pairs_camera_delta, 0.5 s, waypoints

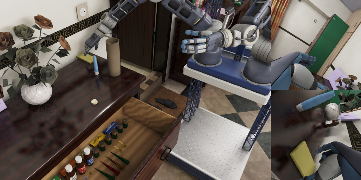R -268 -230 1360, -32 53 79, -63 50 -59, 51, tips 13 -4 104, 13 83 105, 5 37 62, -8 34 55. L 170 -174 755, -96 -15 24, 28 -55 78, 81, tips 13 10 103, 18 -89 104, 3 -89 105, -11 -90 102. Camera 1697, 0 -76 -64

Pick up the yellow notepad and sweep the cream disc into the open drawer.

R: position x=-2 y=+2 z=-1 rotation rx=+0.4 ry=-0.6 rz=+0.1 grip=+1 thumb thumb_x=+0 thumb_y=+0 thumb_z=+0 index index_x=+0 index_y=+0 index_z=+0 middle middle_x=+0 middle_y=+0 middle_z=+0 ring ring_x=+0 ring_y=+0 ring_z=+0 | L: position x=+0 y=+0 z=+0 rotation rx=+0.0 ry=+0.0 rz=+0.1
